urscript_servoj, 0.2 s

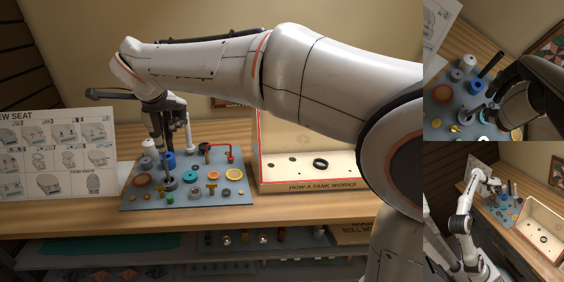R joints -46 4 92 -49 70 37, 523 369 182, -1 1 -100, 100 0 -1, 20, tips 22 46 176, 34 87 178, 9 87 177, -14 57 94, -30 56 85. Torso joints 357. Base. Camera -14 215 531, 84 1 -54, -2 -100 -5
servoj([-0.8066, 0.0758, 1.6037, -0.8555, 1.2289, 0.6434])
rq_move(217)
set_thumb([0.022, 0.046, 0.176])
set_index([0.034, 0.087, 0.178])
set_middle([0.009, 0.087, 0.177])
set_ring([-0.014, 0.057, 0.094])
set_little([-0.030, 0.056, 0.085])
set_torso([0.357])
set_base([0.000, 0.000, 0.0000])

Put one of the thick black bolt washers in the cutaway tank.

servoj([-0.8102, 0.0777, 1.6279, -0.8630, 1.2057, 0.6697])
set_thumb([0.022, 0.045, 0.176])
set_index([0.033, 0.087, 0.178])
set_middle([0.009, 0.086, 0.178])
set_ring([-0.014, 0.057, 0.093])
set_base([0.000, 0.000, -0.0002])
